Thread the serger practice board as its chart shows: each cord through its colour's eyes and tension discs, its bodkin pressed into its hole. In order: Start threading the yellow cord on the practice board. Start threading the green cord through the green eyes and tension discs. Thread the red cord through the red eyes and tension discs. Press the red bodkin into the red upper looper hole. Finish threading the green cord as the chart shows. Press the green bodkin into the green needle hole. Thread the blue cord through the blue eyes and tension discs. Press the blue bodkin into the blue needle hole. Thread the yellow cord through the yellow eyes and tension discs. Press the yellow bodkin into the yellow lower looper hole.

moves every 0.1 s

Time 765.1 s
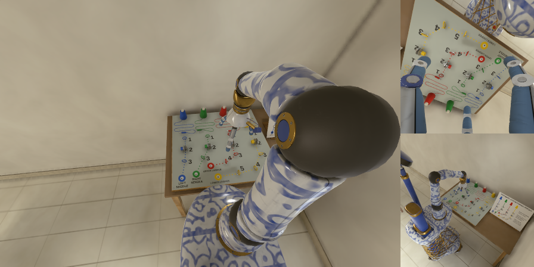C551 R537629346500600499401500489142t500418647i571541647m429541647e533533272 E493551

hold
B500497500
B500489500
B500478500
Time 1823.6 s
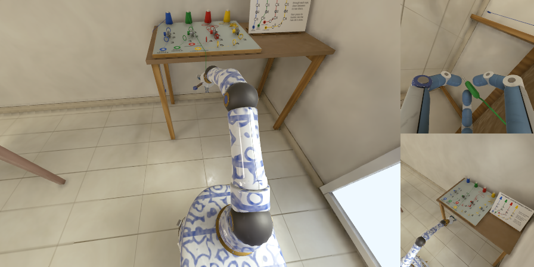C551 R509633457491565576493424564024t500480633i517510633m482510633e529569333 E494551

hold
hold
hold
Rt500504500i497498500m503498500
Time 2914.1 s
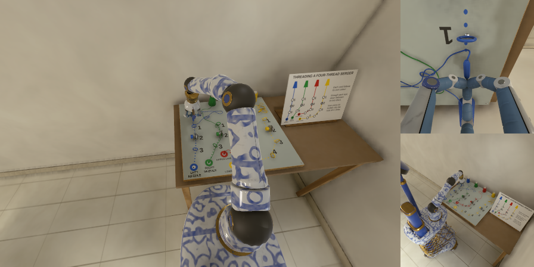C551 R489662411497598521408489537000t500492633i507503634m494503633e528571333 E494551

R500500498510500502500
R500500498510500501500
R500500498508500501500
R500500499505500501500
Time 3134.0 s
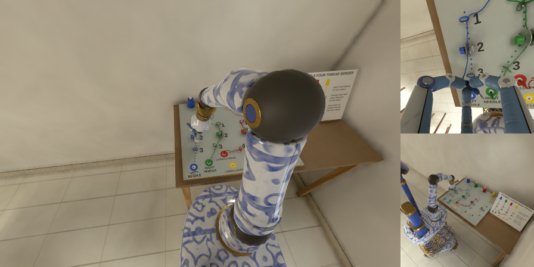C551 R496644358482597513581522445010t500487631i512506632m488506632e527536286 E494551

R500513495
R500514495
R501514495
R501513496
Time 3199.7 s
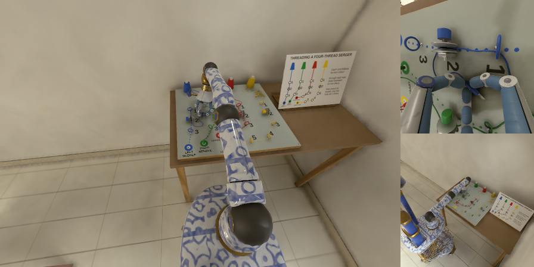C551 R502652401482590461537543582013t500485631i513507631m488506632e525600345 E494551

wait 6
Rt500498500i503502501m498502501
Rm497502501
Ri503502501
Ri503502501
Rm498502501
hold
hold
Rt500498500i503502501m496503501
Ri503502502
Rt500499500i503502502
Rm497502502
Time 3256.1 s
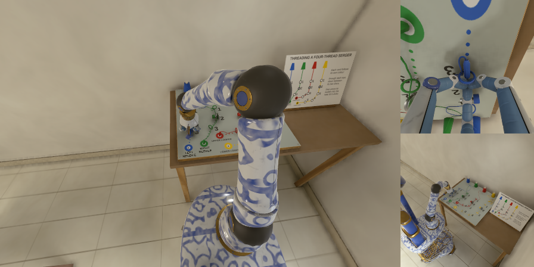C551 R488649374501595532415484550000t500493633i507504633m494504633e526542302 E494551

R499499499503500500500
R500499499
hold
hold
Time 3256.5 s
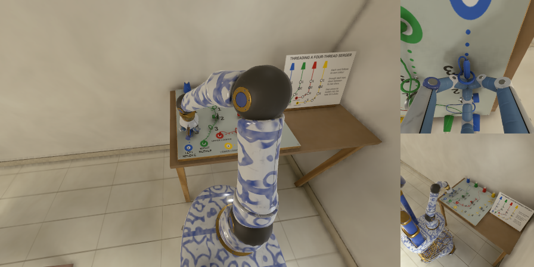C551 R488649374501594534415483549000t500493633i507504633m494504633e526542301 E494551

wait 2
Rt500502499i497499498m502499499
Rt500500499i499500500m500499500
Rt500495500i504502500m495502500
Rt500493499i505503499m494503499
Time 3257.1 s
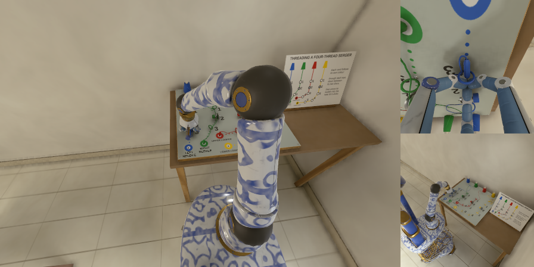C551 R488649374501594534415483549003t500490633i508505633m492505633e526542301 E494551

hold
Rt500496500m497502500
Rt500497500
hold
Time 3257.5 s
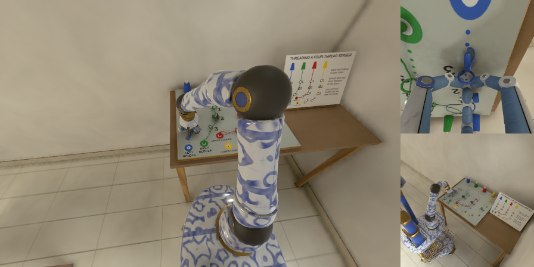C551 R488649374501594534415483549013t500485633i512507632m488507632e526542301 E494551

hold
hold
hold
Rt500501500
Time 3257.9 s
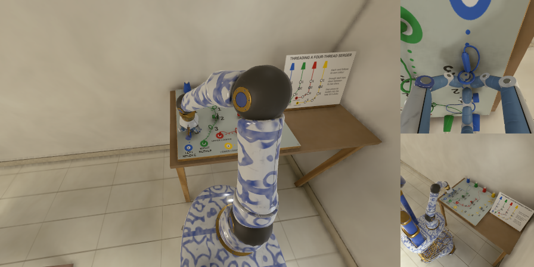C551 R488649374501594534415483549013t500484632i512507632m488507632e526542301 E494551

hold
hold
Rt500501500
Rt500501500
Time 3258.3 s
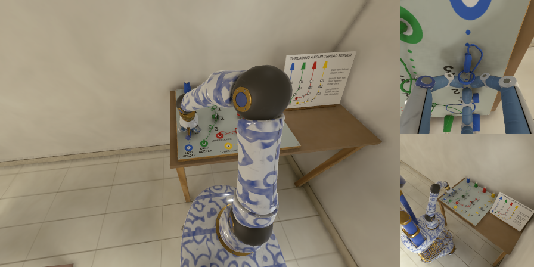C551 R488649374501594534415483549013t500485633i512507632m488507632e526541301 E494551

hold
Rt500501500
hold
Rt500501500
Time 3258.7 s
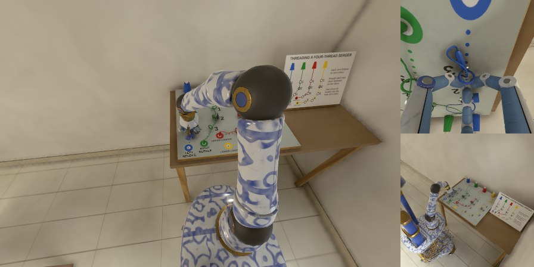C551 R488649374501594534415483549012t500486633i512507632m488507632e526541301 E494551

hold
hold
hold
hold
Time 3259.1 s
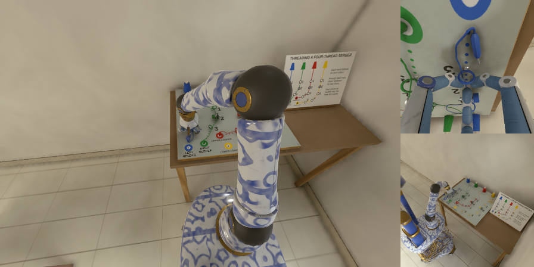C551 R488649374501594534415483549012t500486633i512507632m488507632e526541301 E494551

hold
hold
R500499501
R500495504t500498499i502501500m498501500
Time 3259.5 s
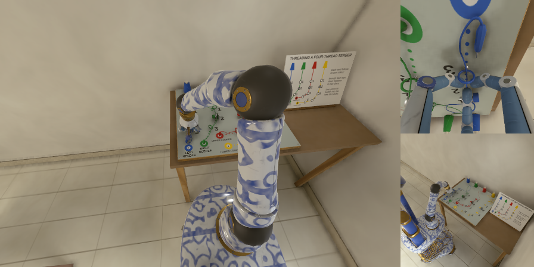C551 R488649375501594534415483549012t500486633i512507632m488507632e526541301 E494551

R501490505
R501484502497500500500t500498500m499501500
R500480497494500500500
R500483490490500500500
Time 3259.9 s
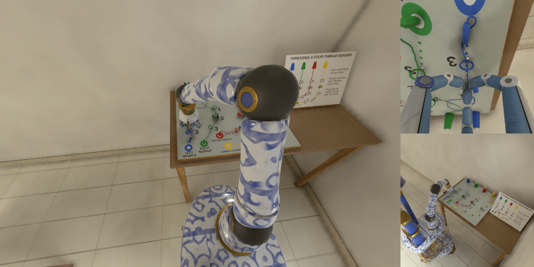C551 R488642374501596529415486550016t500484632i514508633m486508632e528541300 E494551

R500489485486500500500
R500495481485500500500
R499500478485500500500
R499504478487500501500
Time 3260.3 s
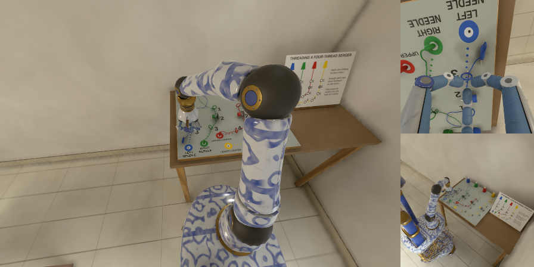C551 R487640365501600508415496552016t500484632i514508633m486508632e529541301 E494551

R500507481489500501500
R500506488
hold
hold
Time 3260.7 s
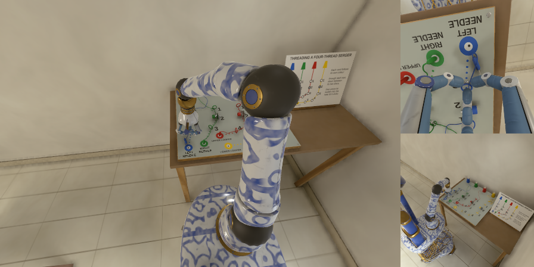C551 R487642361500600501415500552016t500484632i514508633m486508632e530542302 E494551

hold
hold
hold
hold
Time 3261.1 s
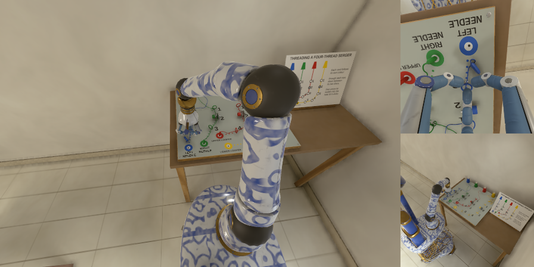C551 R487642361500600501415500552016t500484632i514508633m486508632e530542302 E494551

hold
hold
hold
R494508495t500499500i501500500m499500500
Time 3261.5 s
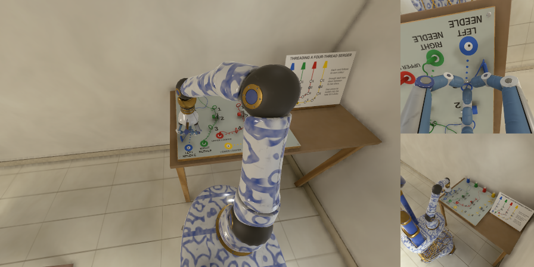C551 R487642361500600501415500553016t500484632i514508633m486508632e530542302 E494551

R488516491
R486518490
R488516491
R493509495500500500500
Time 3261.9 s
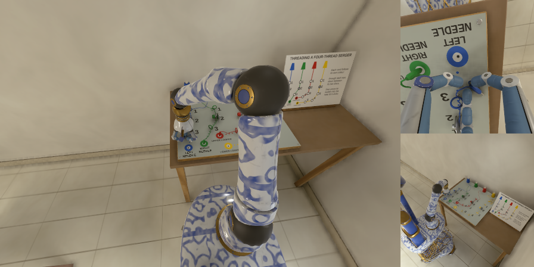C551 R482650357500600501415500552018t500483632i515508633m486508632e527543305 E494551

R498503498
hold
hold
hold
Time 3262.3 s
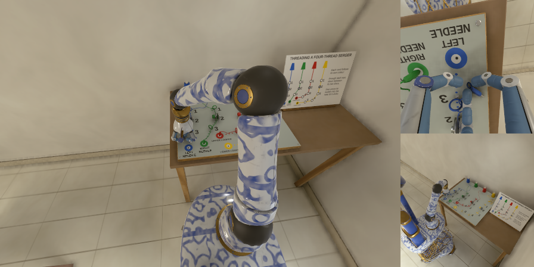C551 R481650356500600501415500552018t500483632i515508633m486508632e527544305 E494551

hold
hold
R492500507
R485501513
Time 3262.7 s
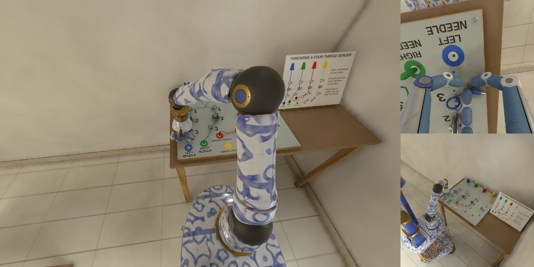C551 R479650359500600501415500552018t500483632i515508633m485508632e526544306 E494551

R489506510
R497509504500500500500
R499507500
hold
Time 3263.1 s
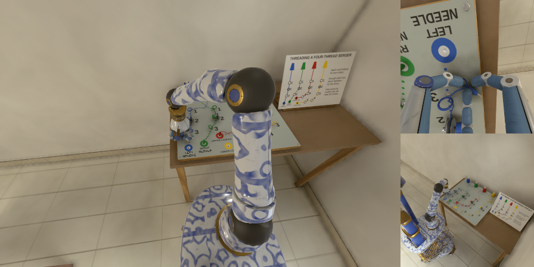C551 R477652360500600501415500552016t500483632i515508633m488507629e524547310 E494551

Rm497502504
hold
Rm495502505
Rm495503506
Rm494503507
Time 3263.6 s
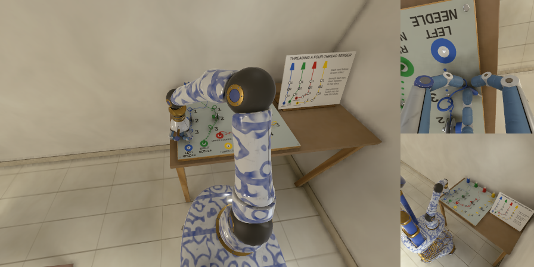C551 R477652360500600501415500552016t500483632i515508633m488507629e524547310 E494551

Rm493503507
Rm493504507
Rm492504507
Rm491504508
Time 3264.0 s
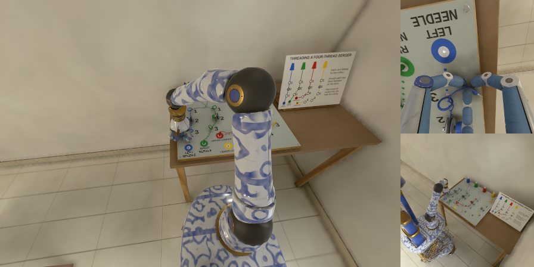C551 R477652360500600501415500552016t500483632i515508633m488507630e524547310 E494551

R501503500
Rm490505508
hold
R500503500m491505508
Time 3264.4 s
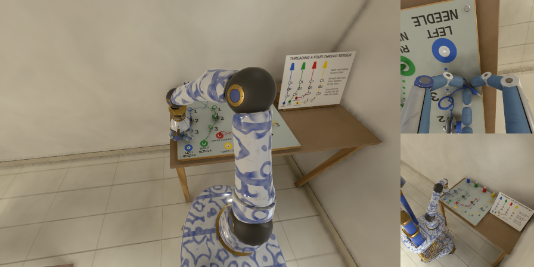C551 R477652361500600501415500552017t500483632i515508633m486507632e524547310 E494551

Rm491506508
R500503499
R500503499
Rm492507507
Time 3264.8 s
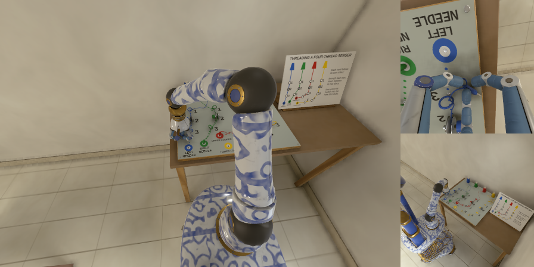C551 R477651360500600501415500552018t500483632i515508633m484507633e524547310 E494551

R500503500
hold
Rm493507506
R500502500
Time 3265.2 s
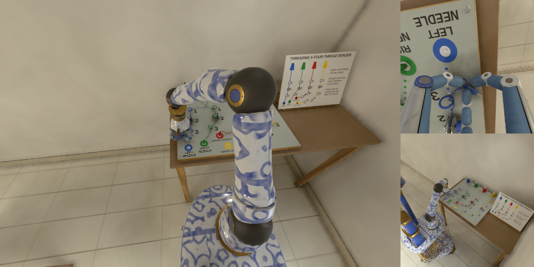C551 R477651360501600501415500553018t500483632i515508633m484508633e524547309 E494551

Rm494507506
Rm494507505
R499502500
Rm495506505
R500502500m496505504
R500501500
hold
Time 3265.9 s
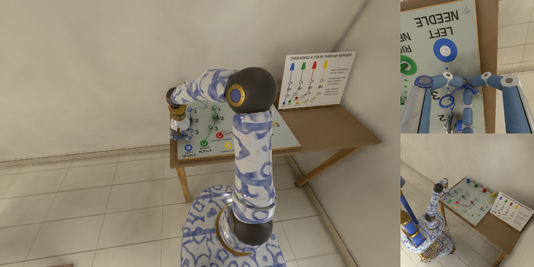C551 R477651360500600501415500553020t500483632i515508633m483511635e525546309 E494551

Rm497503503
R500501500m497502502
Rm498501502
hold
R500500500m499500501
